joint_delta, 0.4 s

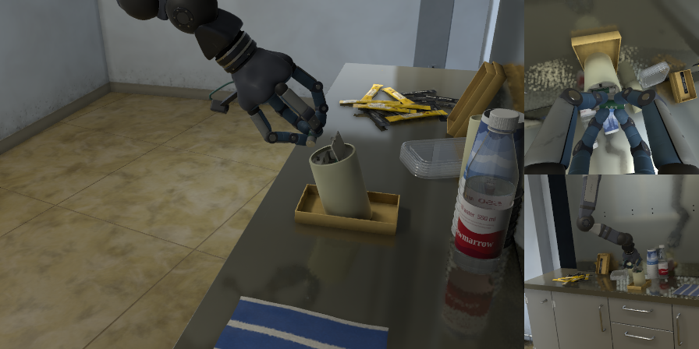R joints 48 -24 93 -50 -36 -46, 275 12 146, 64 21 -74, 52 58 62, 19, tips 0 -19 145, 17 -1 144, 0 16 144, -16 0 144. Torso joints 645. Base. Camera 426 -739 453, -26 85 -45, 96 29 -2

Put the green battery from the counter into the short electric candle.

R453515461548529486485t500504498i493506496m506495497r505494497 B500500500
